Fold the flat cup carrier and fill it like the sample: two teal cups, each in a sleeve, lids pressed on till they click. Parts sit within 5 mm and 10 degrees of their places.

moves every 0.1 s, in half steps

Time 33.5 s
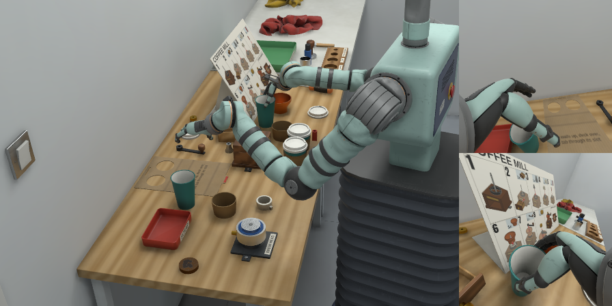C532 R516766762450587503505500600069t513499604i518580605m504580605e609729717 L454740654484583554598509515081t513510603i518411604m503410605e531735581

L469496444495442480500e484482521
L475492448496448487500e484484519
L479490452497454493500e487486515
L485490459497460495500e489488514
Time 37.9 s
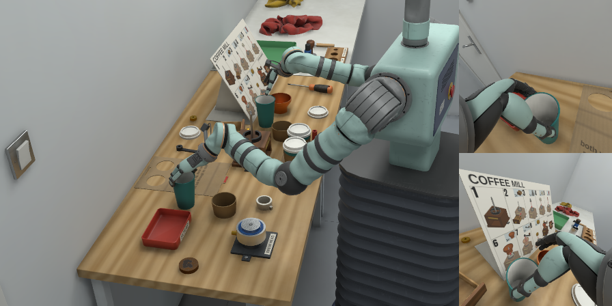C532 R517752762450587503505500600081t513489603i518589604m504589605e610728718 L445765642469587539578500563068t513500605i518420605m504419605e525730581

R511490472502482499500 L502460490
R513486458504474498500 L497444479
R518484449504470498500 L490444456t501491500
R518482445503466496500 L485452432500498500500t501492500i499507500m500502500e491502458
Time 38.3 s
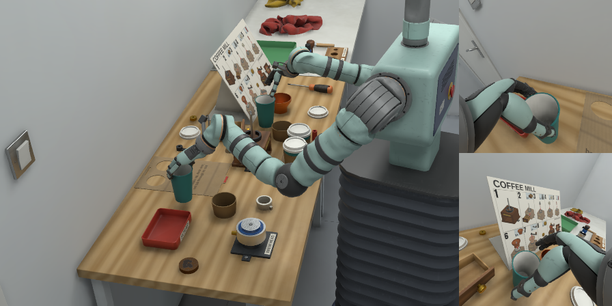C532 R520750753452587496486497599081t513489603i518589604m504589605e617730719 L444755637469587539578500563066t512499605i518421606m504421605e525731579

R517482443503464496500 L481466414500494500500t501493500i499506500e493502448
R517484443504464498500 L478482404500490500500t501495500i499504500m500501500e498504445
R518484445502464499500 L478492398500488500500t501497500i500502500m500499500e503504445
R518484445501466497500 L478496398500488500500t501498500e503502445
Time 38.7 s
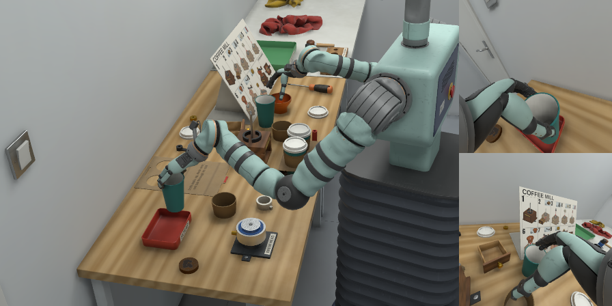C532 R523747740456588485460495592081t513489603i518589604m504589605e625729722 L439751616466587537573500568066t513499604i517421605m504421605e524732566

R515486444503466496500 L478498398500488500500t500499500i500501500e501498446
R513486443503464496500 L478500398498486501500t500500501e502496448
R508486443503464496500 L478502398498486501500e503492450
R504488443504464498500 L477504400500488500500e503490450
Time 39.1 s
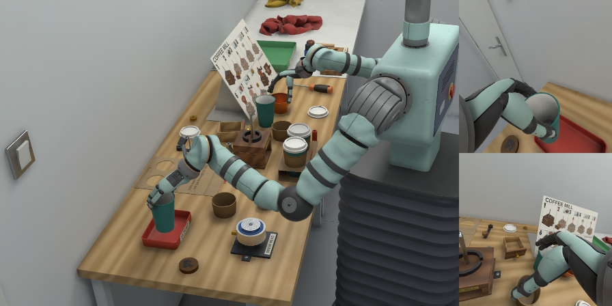C532 R526745728464590477437494578081t513489603i518589604m504589605e629726724 L433751593463587533566500575068t513501605i518421605m504420605e525731554

R500490440502464499500 L479514406500492500500
R500490440501464497500 L481528414500494500500t500494500i500504501m500501500
R498490441503466496500 L486528434t500489500i500507501m500503500
R495490443503466496500 L493522457t500489500i500508501
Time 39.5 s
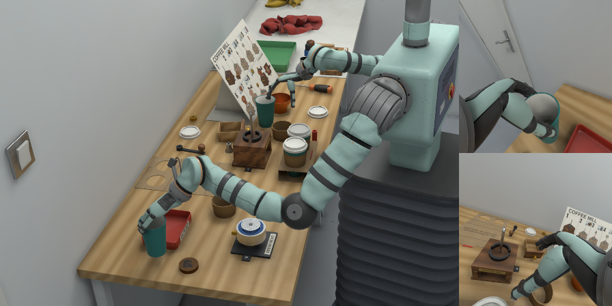C532 R526743714472592471419494558081t513489603i518589604m504589605e628724727 L428757575462587532563499578067t513500605i518421605m504420605e526729545

R491490444504464498500 L496512478t500491500
R488488443504464498500 L500502491t500495500i500505500m500502500
R486490443501466497500 Lt500497500i500504500m500501500
R484492443501466497500 Lt500498500i500503500
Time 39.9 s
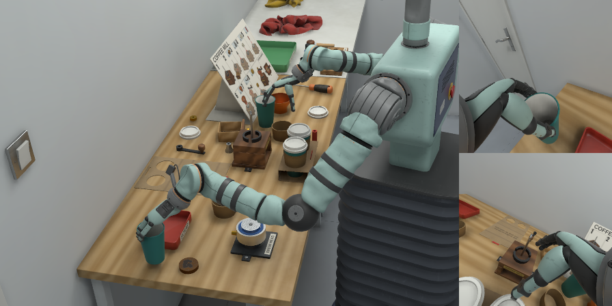C532 R524742703482593467407495537081t513489603i518589604m504589605e622722728 L428759572462587532563499578066t513499604i518422605m504421605e526729543

R480492445504464498500 Lt500498500i500502500
R477494447504466498500 Lt501498500m500499500
R483496464501476497500 Li499501500
R493496486 Lt501499501
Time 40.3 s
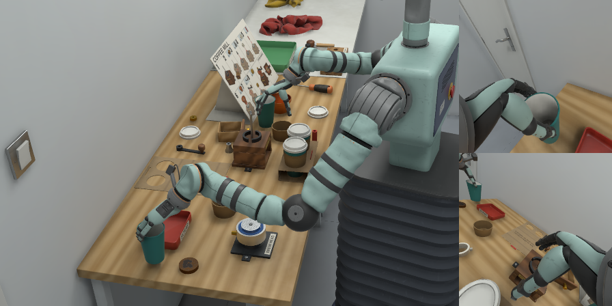C532 R519741691492594466401496512081t513489603i518589604m504589605e613719728 L428759572462587532563500578067t513500604i518421605m504420605e526729543

Lt500499501
hold
hold
Li501501501
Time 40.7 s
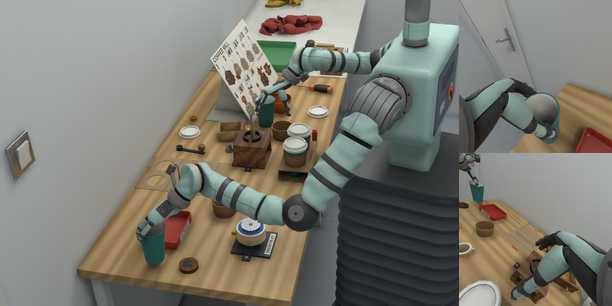C532 R519741691493594466401496510081t513489603i518589604m504589605e612719728 L428758572462587532563500578069t513501605i517421605m504420605e526729543

hold
R504498503
Lt500494500i500505500m500502500
Lt500490500i499508500m500503500
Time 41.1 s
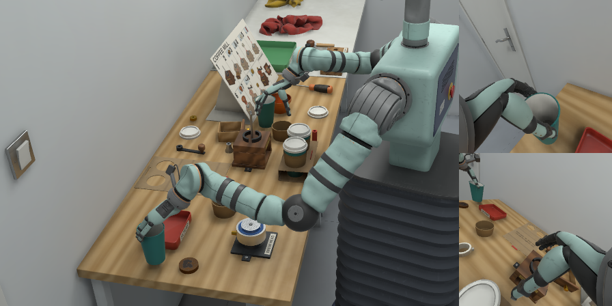C532 R519741691493594466401496510081t513489603i518589604m504589605e613719728 L428759572462587532563500578069t513501605i518420606m504420605e526729543

Lt500489500m500504500
Lt500491501m500503500
Lt500494501i500505501m500502500
Lt500496500i500504500m500501500
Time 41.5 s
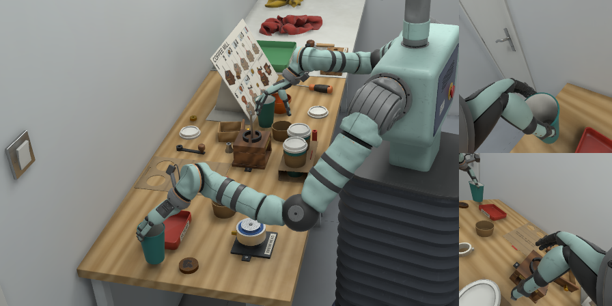C532 R519741691493594466401496510081t513489603i518589604m504589605e613719728 L428758572462587532563500578066t513499605i518422605m503421605e526729543

Lt500497500i500503500
Lt500498500i500502500
Lm500500501
Lm500499500
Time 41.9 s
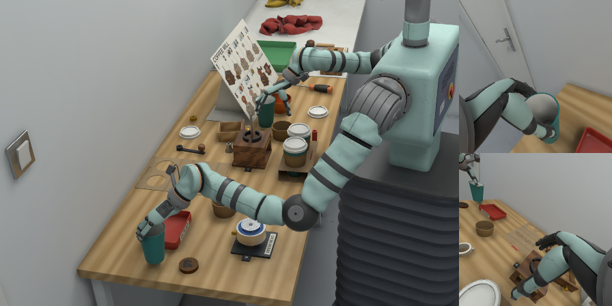C532 R519741691493594466401496510081t513489603i518589604m504589605e613719728 L428758572462587532563500578066t513500604i518422605m503421605e526729543

hold
Lt500498500
Lm500501500
Li500502500
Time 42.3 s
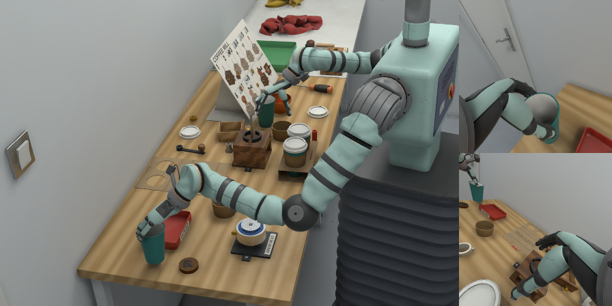C532 R519741691493594466401496510081t513489603i518589604m504589605e613719728 L428758572462587532563500578067t513501604i518421605m503420605e526729543

hold
Lt500498501
hold
Li500501501
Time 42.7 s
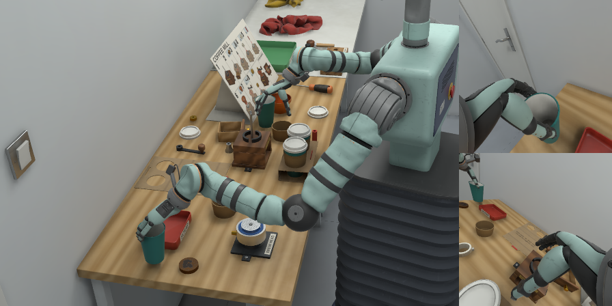C532 R519741691493594466401496510081t513489603i518589604m504589605e613719728 L428758572462587532563500578068t513501604i518422605m503421605e526729543

Lt500498500
hold
Li500502500
hold
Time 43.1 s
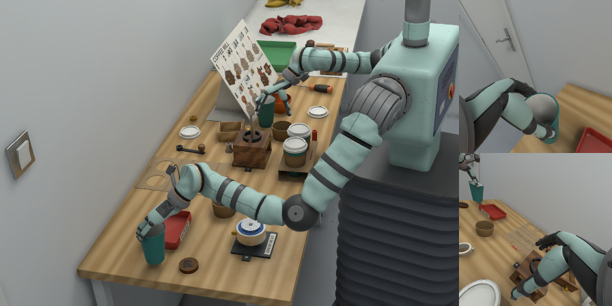C532 R519741691493594466401496510081t513489603i518589604m504589605e613719728 L428758572462587532563500578068t513501604i518421606m503420605e526729543

R492498484502488499500 L503502501
R477498462504474498500 L503512501
R468498451504468498500 L502522499
R464498448504466498500 L500526500
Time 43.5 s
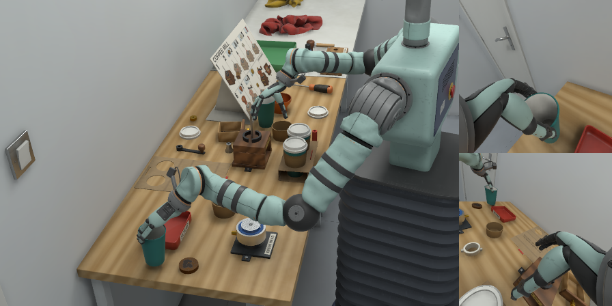C532 R515741684500594467400498494081t513489603i518589604m504589605e605718727 L428762572462587532563500578068t513501604i518421605m503420605e527729544

R467498449504466498500 L502522499
R470496452504468498500 L502512499e499498498
R480496463502474499500 L504504500e496496497
R488496475500482500500
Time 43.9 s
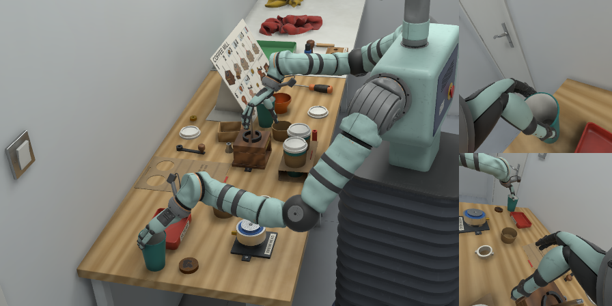C532 R508742675508595470404500473081t513489603i518589604m504589605e592715722 L428765572462587532563500578068t513501604i518421605m503420605e527729543

R494498487500492500500 L503496501
hold
hold
hold
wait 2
